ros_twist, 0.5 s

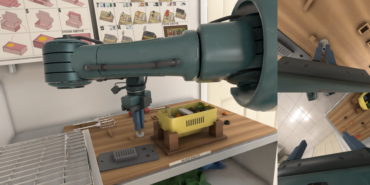R 416 -27 1236, 0 0 -100, 0 100 0, 110. L 346 476 929, 0 0 -100, 87 -50 0, 11. Base. Camera -270 352 1213, 95 18 -25, 16 -98 -9

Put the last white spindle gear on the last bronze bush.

right_twist: {linear: {x: 0.000, y: 0.000, z: 0.000}, angular: {x: 0.00, y: 0.00, z: 0.00}}
right_gripper: {position: 0.110}
left_twist: {linear: {x: -0.009, y: -0.018, z: 0.132}, angular: {x: 0.00, y: 0.00, z: -0.24}}
left_gripper: {position: 0.000}
cmd_vel: {linear: {x: 0.000, y: 0.000}, angular: {z: 0.000}}
